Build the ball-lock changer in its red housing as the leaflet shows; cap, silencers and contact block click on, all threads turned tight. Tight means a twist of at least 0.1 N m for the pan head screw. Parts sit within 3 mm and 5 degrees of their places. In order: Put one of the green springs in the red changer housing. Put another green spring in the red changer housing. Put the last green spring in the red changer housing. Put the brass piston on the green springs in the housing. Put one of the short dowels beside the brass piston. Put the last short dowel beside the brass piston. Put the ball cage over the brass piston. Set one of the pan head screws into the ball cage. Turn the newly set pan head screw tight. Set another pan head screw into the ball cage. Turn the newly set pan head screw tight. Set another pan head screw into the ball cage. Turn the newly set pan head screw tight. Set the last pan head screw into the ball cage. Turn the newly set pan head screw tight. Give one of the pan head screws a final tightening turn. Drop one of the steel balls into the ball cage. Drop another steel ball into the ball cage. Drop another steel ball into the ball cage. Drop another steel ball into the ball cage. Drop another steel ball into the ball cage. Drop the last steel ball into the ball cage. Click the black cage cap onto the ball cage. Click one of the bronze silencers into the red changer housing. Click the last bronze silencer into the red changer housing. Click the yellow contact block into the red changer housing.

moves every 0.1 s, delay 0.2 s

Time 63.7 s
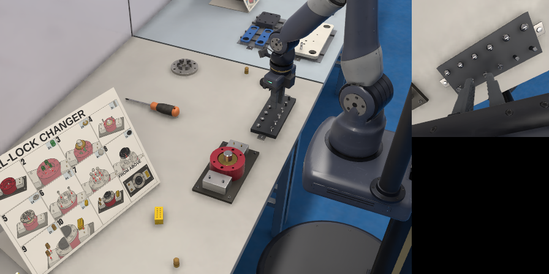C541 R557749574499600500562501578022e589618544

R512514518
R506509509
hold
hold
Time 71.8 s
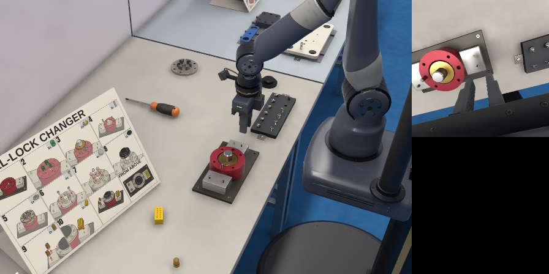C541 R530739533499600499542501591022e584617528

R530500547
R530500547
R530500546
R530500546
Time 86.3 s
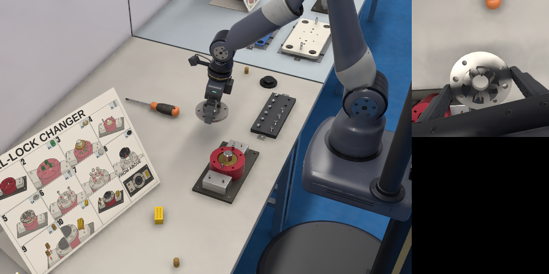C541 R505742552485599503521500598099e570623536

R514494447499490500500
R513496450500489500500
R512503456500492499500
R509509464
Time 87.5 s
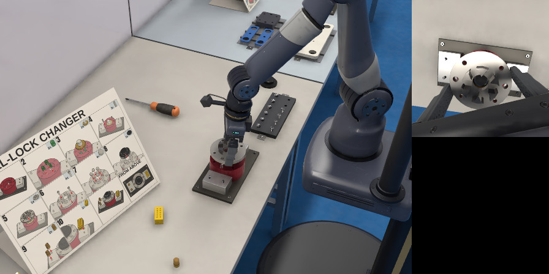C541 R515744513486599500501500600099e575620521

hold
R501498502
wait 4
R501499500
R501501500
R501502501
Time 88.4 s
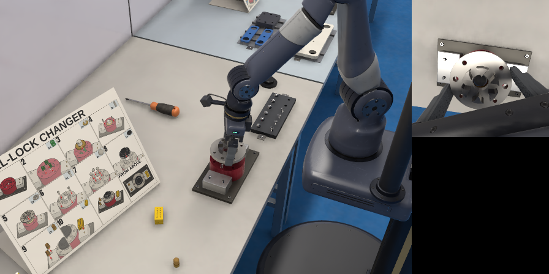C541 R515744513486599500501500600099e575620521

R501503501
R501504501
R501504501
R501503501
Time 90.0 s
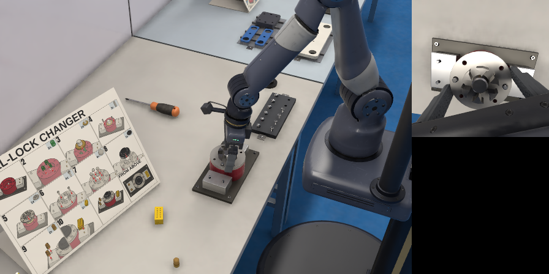C541 R515751513485599500500500600099e570623521

hold
R500499500500500500510
R500499500500500500509
hold
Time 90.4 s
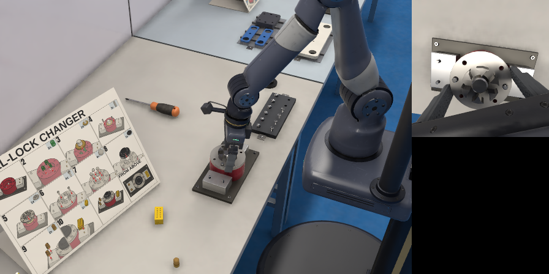C541 R515751513485599500501500600099e570623521

R501500501
R501496501
R501485501
R505477505500500500460
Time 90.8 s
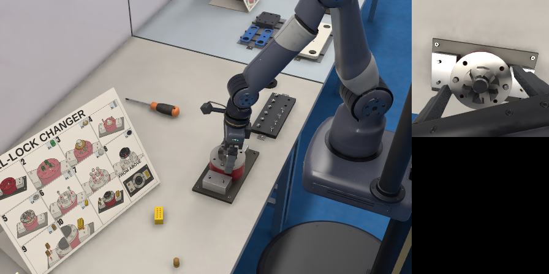C541 R515751513485599500500500600108e570623521

R516478517500502499460
R525487528499505498460
R529497533499510497460
R531505536499514496460
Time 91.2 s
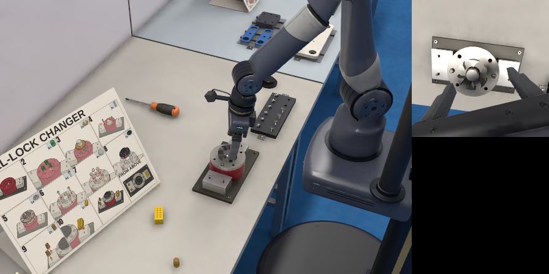C541 R519742518486599500503500600086e579619523

R534509539499514495460
R536511541500513495460
R536512541500513496500
R534512540500513496500
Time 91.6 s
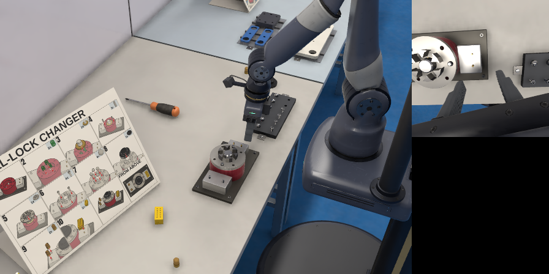C541 R533745534492600500522502598050e585617528

R532513537500512495500
R527515531500510496500
R520517523
R512515514
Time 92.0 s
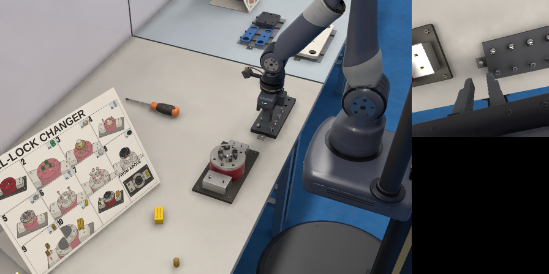C541 R547750550498600500539501592024e586617534

R506509506
hold
hold
R500499501500501500500
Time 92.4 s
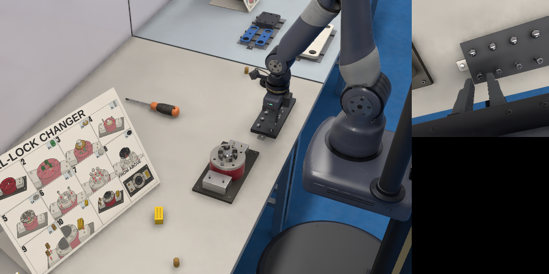C541 R552756555499600500541500591024e582619540

hold
R500503500500500500500
R500511500
R500515500
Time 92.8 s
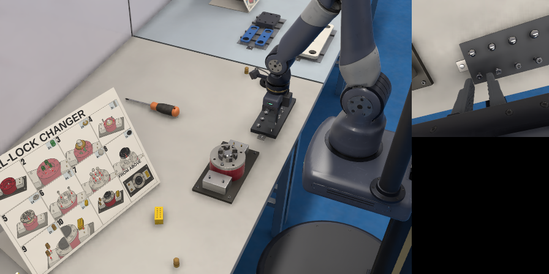C541 R552755556499600500542500591024e582619540

R500509500
hold
hold
R500500500500500500476
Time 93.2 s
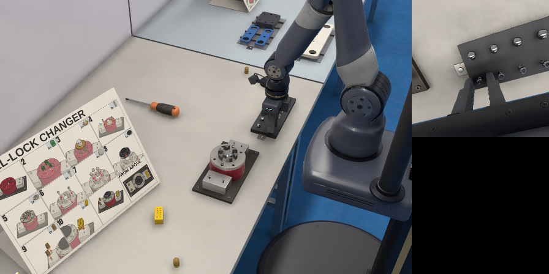C541 R552760555499600500542500591024e576622543

hold
hold
hold
hold
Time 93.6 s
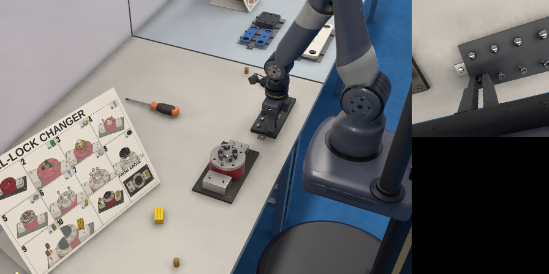C541 R551760555499600500542500591010e576622543

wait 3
R501485501
R500471499
R495467490
R488470481500501500500
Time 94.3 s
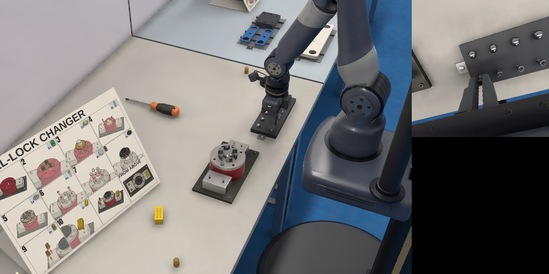C541 R551756556499600500542500591010e579620541

R484477475500506500500
R482485471499511500500
R479490466499513500500
R475492461499514500500
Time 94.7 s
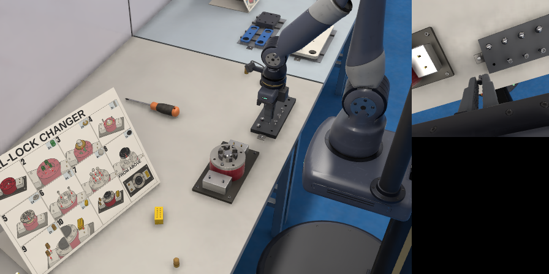C541 R546744547499600501547499588010e592616532

R474493459499513500500
R474493460499512500500
R474492460499512500500
R474493459499513500500
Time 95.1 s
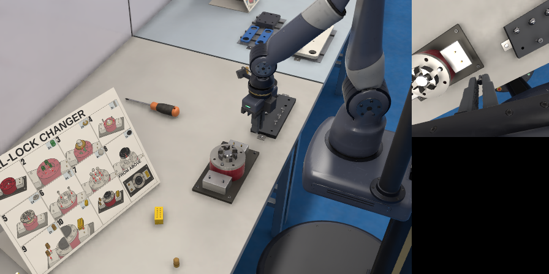C541 R535740530499600501563500577010e590616528

R477495463499515500500
R480498467500516501500
R481504470500510501500
R482510473499503500500
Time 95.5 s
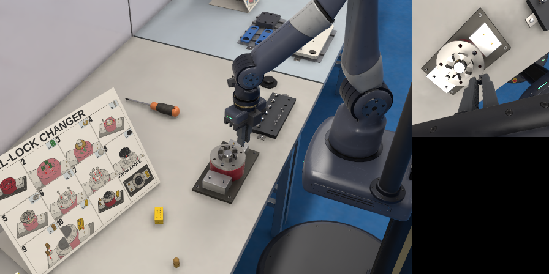C541 R525737513500600500578500562010e583618523

R489514484
R497514495
R501509500
hold
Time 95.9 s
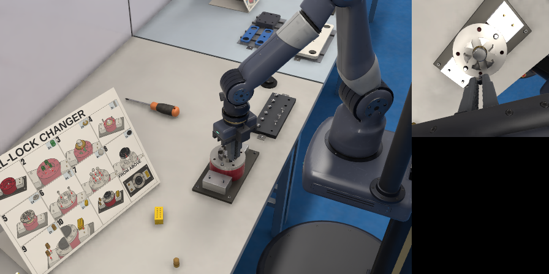C541 R519742504500600500582500558010e575621518

R501500501
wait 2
R501500501
R501502501
R500503501
R500504501
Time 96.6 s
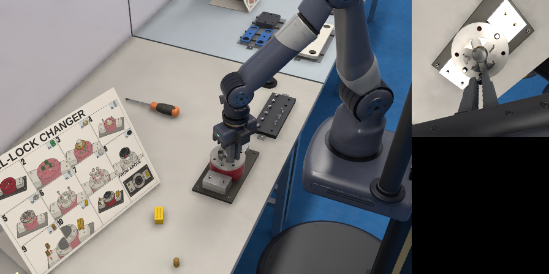C541 R519744504499600500582501558010e573622518

R500505500
R501505500
R501505501
R501505501
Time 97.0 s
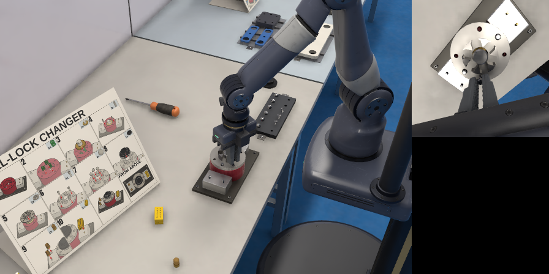C541 R518746504499600500582501558010e571622517

R501504501
R501504500
hold
hold
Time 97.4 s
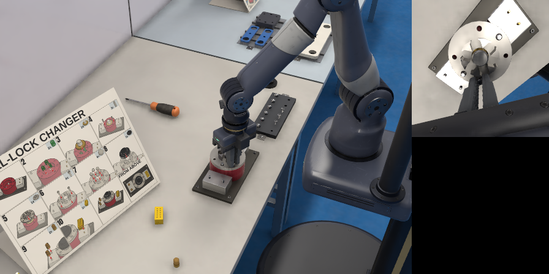C541 R519748504499600500582501558010e570623517

R500500501500500500510
R500500501500500500506
hold
hold
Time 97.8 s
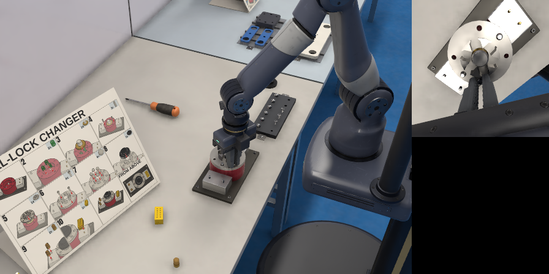C541 R519749504499600500582501558014e569623517

R502500500500499500500
R506500495500494500500
R509499490500487500500
R506499489500483500500
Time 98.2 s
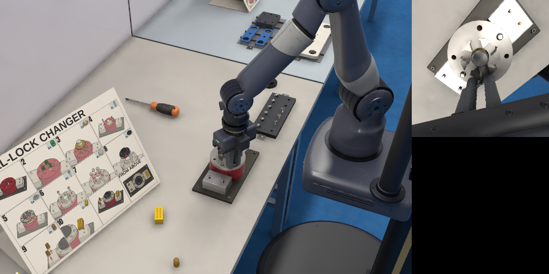C541 R519749504500600500581500559016e569623517

R501500489500482500500
R497501490500482500500
R495500492499482500500
R495499496499482500500
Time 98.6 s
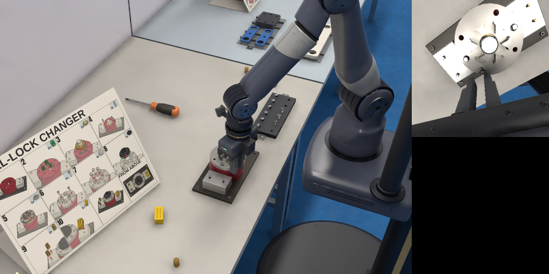C541 R520749498499600500563500577016e570623514

R498499501500485500500
R500500504500491500500
R500500505
R492500508
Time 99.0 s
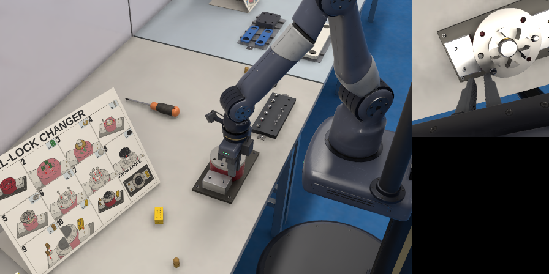C541 R519749497500600500543500590016e569624514

R484499510
R486499508
R495499502
R508499496
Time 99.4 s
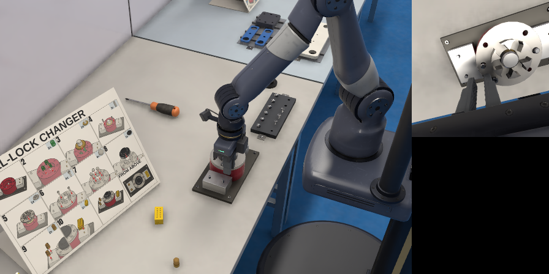C541 R515749499500600499542501591015e567625514

R517500492
R514499496
R505499502
R493500508
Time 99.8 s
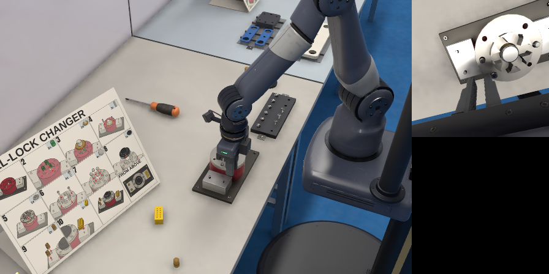C541 R518749497499600500542500591016e568624514

R484500510500500500500
R486500508
R495500502
R508500496
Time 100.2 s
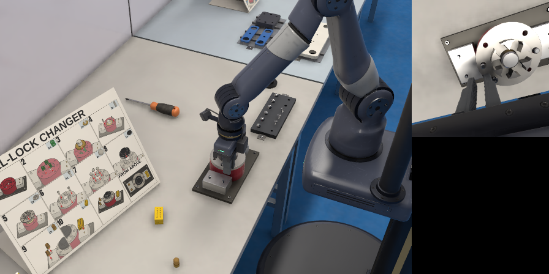C541 R515749499499600499542501591015e567625514

R517500492
R514499496
R505499502
R492499508
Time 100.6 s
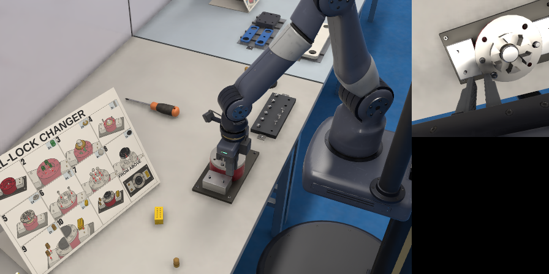C541 R518749497499600500542500591016e568624514

R484500511
R486499508
R495499501
R508499496
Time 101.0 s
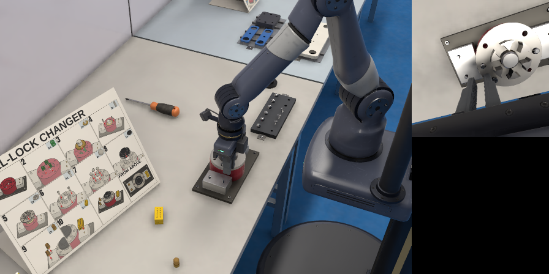C541 R515749499499600499542501591015e567625514

R517500493
R514499496
R505499502
R492500508
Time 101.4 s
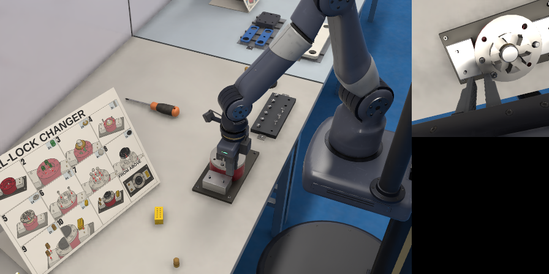C541 R518749497499600500542500591016e568624514

R484500511
R486500508
R495500501
R508499496
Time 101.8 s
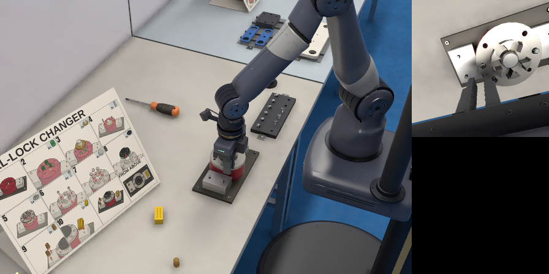C541 R515749499499600499542501591015e567625515

R517499493
R514499496
R505500502
R492500508
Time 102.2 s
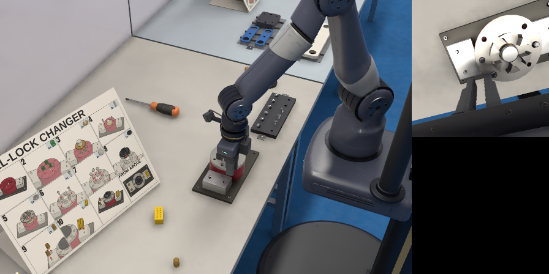C541 R518749497499600500542500591016e568624514

R484500511
R486500508
R495499502
R507499496
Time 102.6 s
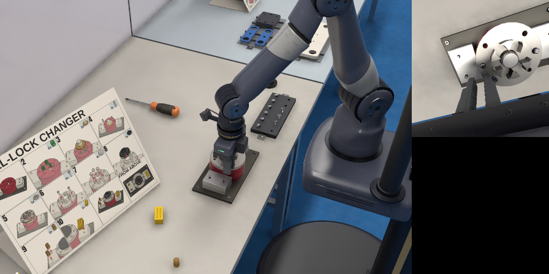C541 R515749499499600499542501591015e567625514

R517499492
R515500496
R505500502
R492500508
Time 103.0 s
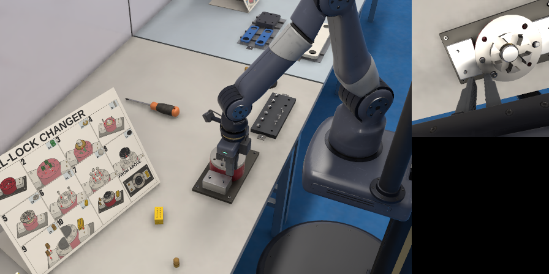C541 R518749497499600500542500591016e568624514

R484499511
R486499508
R494499502
R507499496
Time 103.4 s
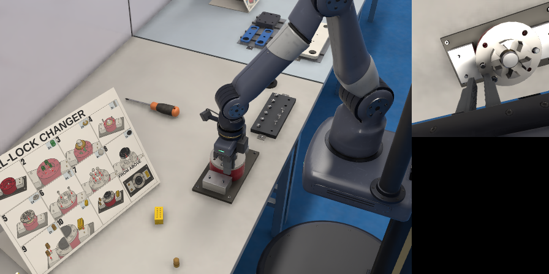C541 R515749499499600499542501591015e567625514

R517500492
R514499496
R505499503
R493500508
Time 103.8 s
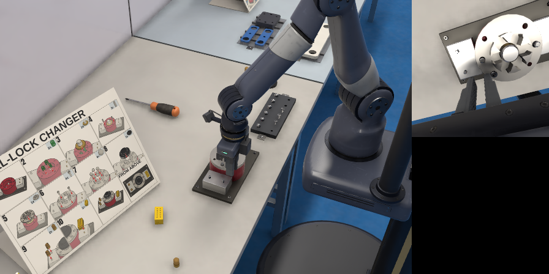C541 R518749497499600500542500591016e568624514

R484500510
R486500508
R494500502
R507499496
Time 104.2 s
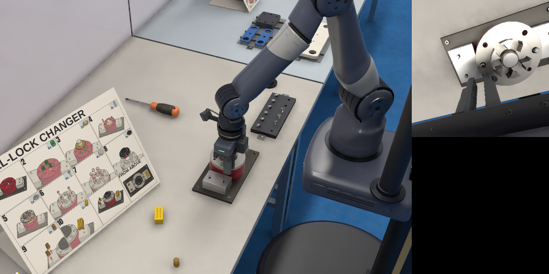C541 R515749499500600499542501591015e567625514

R517499492
R515499496
R505500503
R492500508
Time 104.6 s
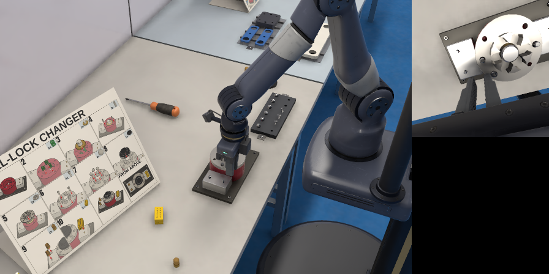C541 R518749497499600500542500591016e568624514

R483500510
R482498509
R493497505501499501484
R507495506501499501500
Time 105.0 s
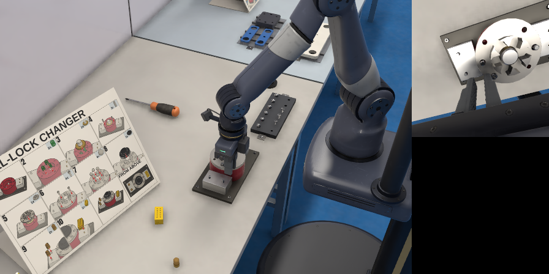C541 R515749499500600499542501591015e567625514

R514496510
R512499510
R507501507
R503501504
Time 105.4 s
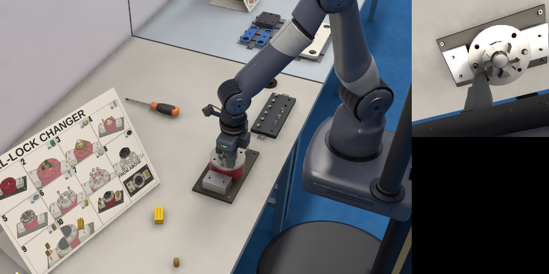C541 R518747502499600500542500591000e569624516

hold
R501499501
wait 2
R501501501
R500503501
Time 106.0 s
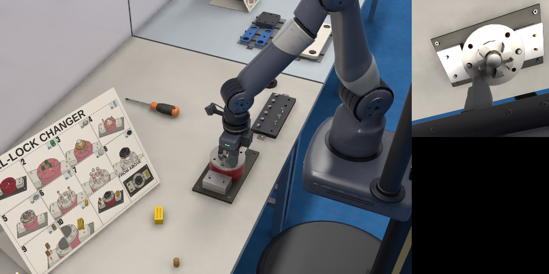C541 R519748503499600500542500591000e570623517

R500503501
R500504501
R500507501
R500510501
R500513501
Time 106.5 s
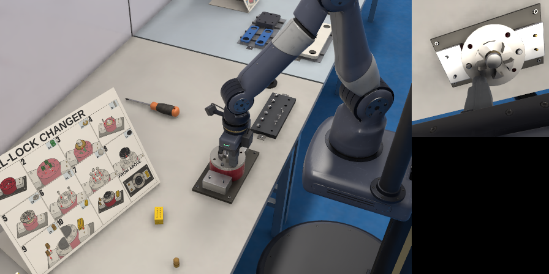C541 R519748503499600500542500591000e569623517

R500515501500503500500
R500516501500520500500
R500516501500537499500
R501516501500545499500
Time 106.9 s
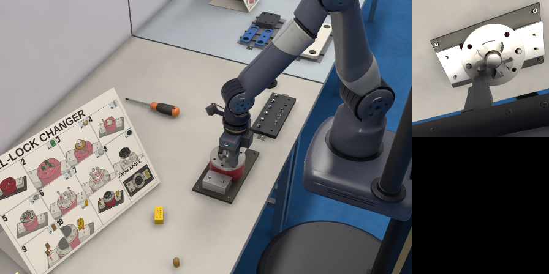C541 R519748503498600500546501589000e569623517

R501516501500548499500
R501516501501548500500
R500516500501544500500
R500516501500528500500
